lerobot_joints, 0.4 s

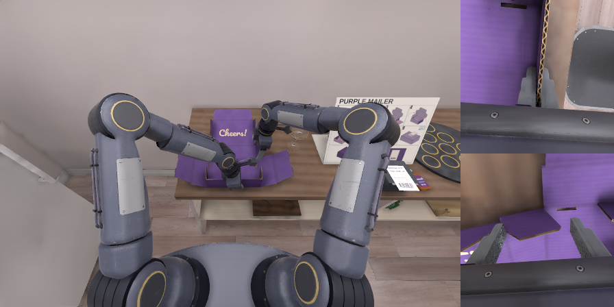R joints 7 54 22 76 -38 58 117, 576 -128 865, 2 12 -99, -100 -2 -3, 82. L joints -9 54 19 106 -42 28 -30, 416 -43 820, 2 -31 -95, -100 -2 -1, 3. Torso joints 505. Base. Head 0 52. Camera 48 0 1512, 61 0 -79, 0 -100 0
{"right_j1.pos": 6.9, "right_j2.pos": 54.2, "right_j3.pos": 22.5, "right_j4.pos": 76.2, "right_j5.pos": -37.8, "right_j6.pos": 58.1, "right_j7.pos": 117.4, "right_grip.pos": 75, "left_j1.pos": -9.3, "left_j2.pos": 54.3, "left_j3.pos": 19.3, "left_j4.pos": 105.7, "left_j5.pos": -41.6, "left_j6.pos": 27.7, "left_j7.pos": -30.5, "left_grip.pos": 3, "t1.pos": 505.3, "forward.pos": 0.0, "left.pos": 0.0, "turn_left.pos": 0.0, "pan.pos": 0.0, "tilt.pos": 52.0}

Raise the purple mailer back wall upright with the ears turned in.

{"right_j1.pos": 13.8, "right_j2.pos": 49.0, "right_j3.pos": 27.8, "right_j4.pos": 85.2, "right_j5.pos": -33.9, "right_j6.pos": 55.5, "right_j7.pos": 115.0, "right_grip.pos": 73, "left_j1.pos": -9.2, "left_j2.pos": 55.6, "left_j3.pos": 18.7, "left_j4.pos": 105.3, "left_j5.pos": -41.8, "left_j6.pos": 27.1, "left_j7.pos": -30.1, "left_grip.pos": 0, "t1.pos": 503.1, "forward.pos": -0.2, "left.pos": 0.0, "turn_left.pos": 0.0, "pan.pos": -0.1, "tilt.pos": 52.0}
